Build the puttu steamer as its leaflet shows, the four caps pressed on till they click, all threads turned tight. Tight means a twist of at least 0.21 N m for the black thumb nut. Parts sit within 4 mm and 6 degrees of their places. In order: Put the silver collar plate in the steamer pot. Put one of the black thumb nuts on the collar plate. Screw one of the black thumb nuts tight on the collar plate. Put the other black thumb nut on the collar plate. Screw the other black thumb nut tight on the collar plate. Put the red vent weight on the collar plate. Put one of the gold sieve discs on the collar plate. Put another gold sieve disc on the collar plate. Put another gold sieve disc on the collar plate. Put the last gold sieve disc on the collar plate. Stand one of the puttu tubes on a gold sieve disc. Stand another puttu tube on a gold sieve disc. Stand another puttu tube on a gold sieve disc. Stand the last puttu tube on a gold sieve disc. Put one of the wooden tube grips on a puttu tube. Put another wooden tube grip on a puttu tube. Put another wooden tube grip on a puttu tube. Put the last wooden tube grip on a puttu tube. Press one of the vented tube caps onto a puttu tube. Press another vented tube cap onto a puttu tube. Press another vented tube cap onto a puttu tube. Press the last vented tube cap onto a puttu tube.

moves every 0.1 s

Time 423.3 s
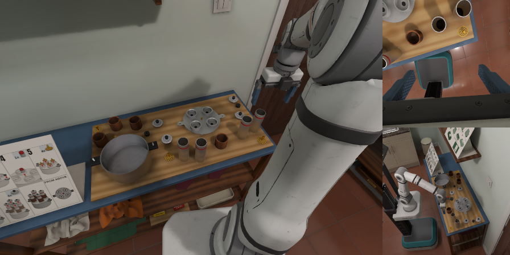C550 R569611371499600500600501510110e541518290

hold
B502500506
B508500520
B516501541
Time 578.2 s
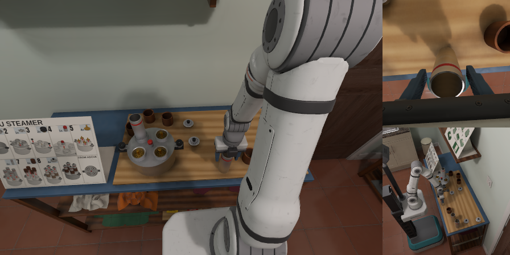C550 R535664343500600500600500505068e534522304

R500500500500500500500
hold
hold
hold
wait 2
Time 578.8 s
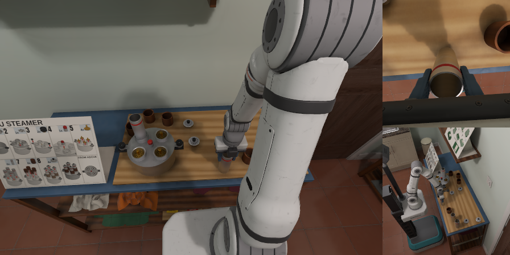C550 R535664343500600500600500505048e534522304

R500482501
R500464501
R500449500
R497445499
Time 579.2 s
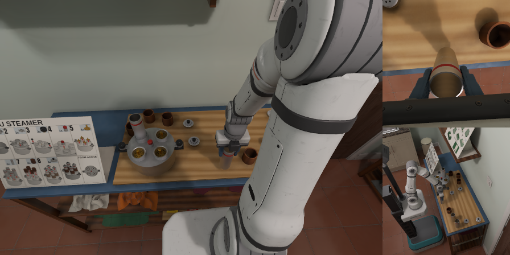C550 R535652343500600500600500505048e534518291

R482450502
R465460502
R451472502
R445480503
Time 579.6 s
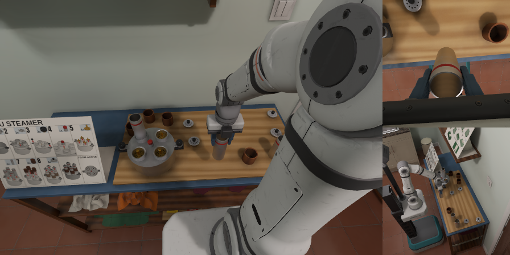C550 R523635344501600500600499505048e532515275

R442486502
R441489503
R441491503
R441491503
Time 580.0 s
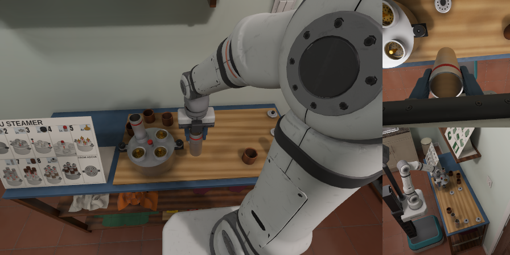C550 R503631344501600500600499505048e529515277

R440491502
R440491502
R440492503
R441492503
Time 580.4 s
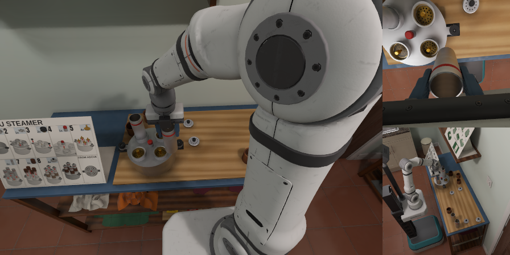C550 R476626345501600500600499506048e522517283

R441492503
R441494502
R444502502
R449511502
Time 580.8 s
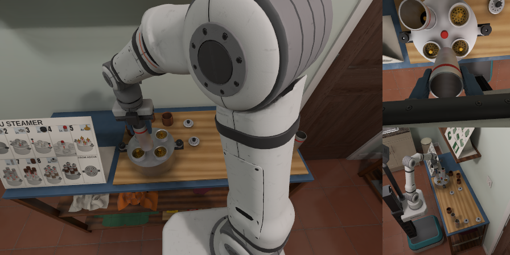C550 R453624346501600500600499506048e511520290

R467519501
R485521501
R497515500
R500506500
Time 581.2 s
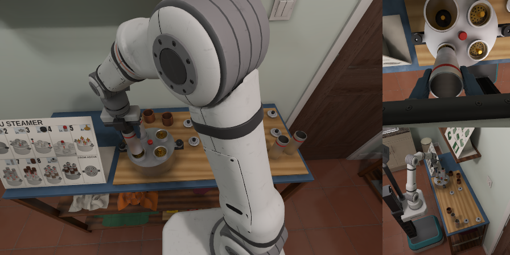C550 R445631346500600499600500506048e503523295

hold
hold
R501504500
R501508500
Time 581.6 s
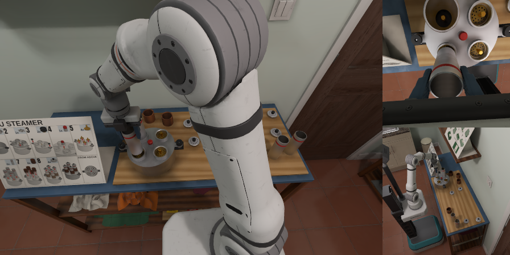C550 R445632346500600500600500506048e503524295

R501510500
R501508500
R500508500
R500509500
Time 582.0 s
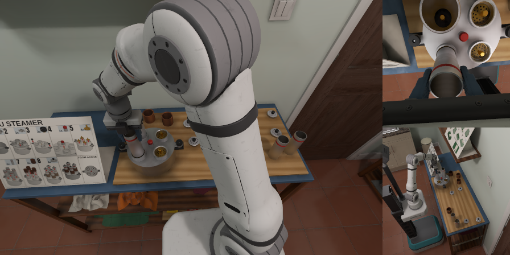C550 R445636346500600499600500506048e501524296

R500511500
R500510500
R500507500
R500504500
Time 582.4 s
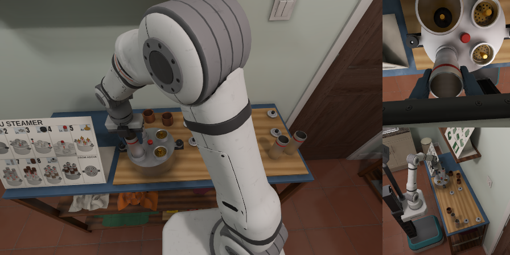C550 R445640346500600499600500506048e500525298

hold
hold
R500501500500500500512
hold
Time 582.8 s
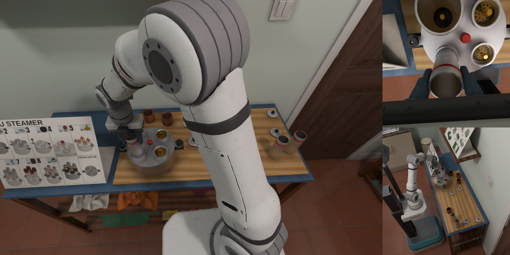C550 R445640346500600500600500506048e500526298

hold
hold
hold
hold
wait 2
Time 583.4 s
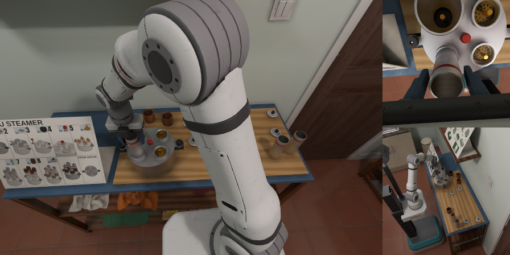C550 R445640346500600500600500506060e500526298

R500483500
R501465500
R507451500
R516450501
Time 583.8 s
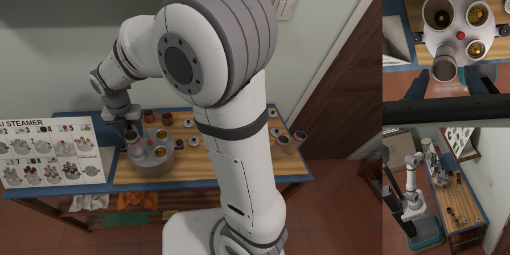C550 R446626347500600500600500506060e505523294

R530459503
R544472504
R554487505
R558498506
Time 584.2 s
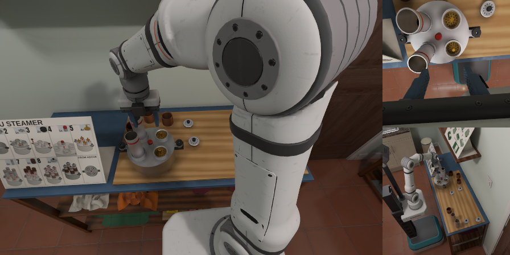C550 R464617348499600500600501506060e517518286

R558505506
R558508505500500499508
R558510505
R558510505
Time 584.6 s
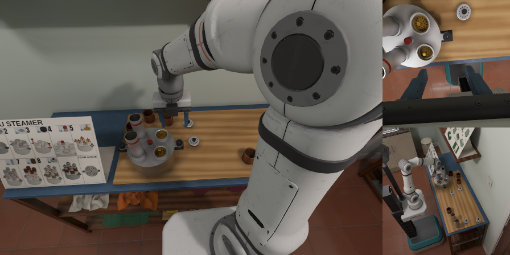C550 R488620350499600500600501506068e526516281

R558510506
R558510506
R558510506
R558510505
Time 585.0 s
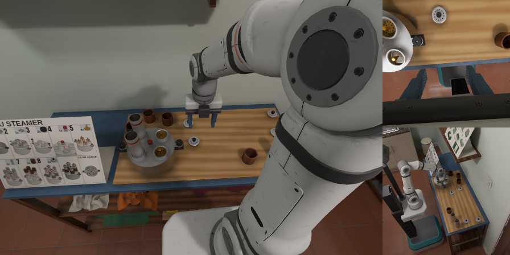C550 R511624353499600500600501506068e530515278

R559510505
R559510505
R558510506
R558510506
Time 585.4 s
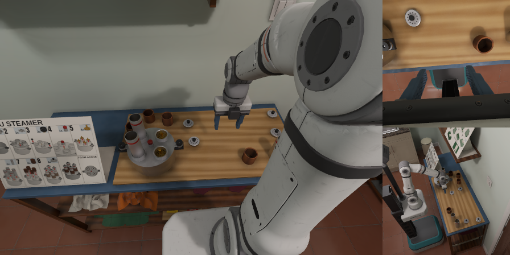C550 R531627355499600500600501506068e533516279

R558511506
R559510506
R559510506
R558510506
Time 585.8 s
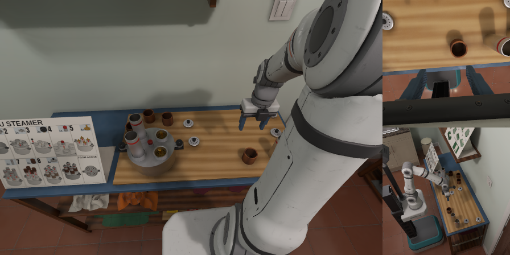C550 R554631357499600500600501506068e537517285

R558511506
R558511506
R559512506
R557513506
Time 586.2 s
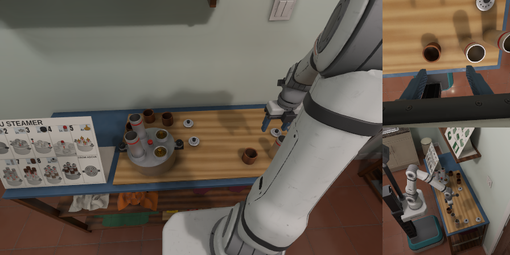C550 R580636359500600500600500505068e546519294

R553520506
R545526505
R529529503
R513525502
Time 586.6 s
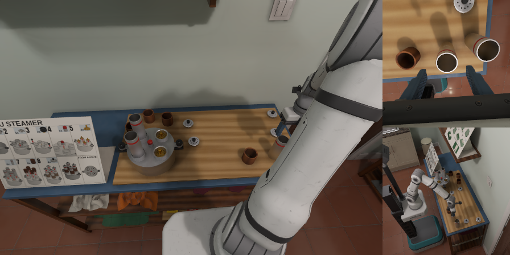C550 R595646361500600500600500505068e556524303

R503516500
hold
R500501500500500500500
hold
hold
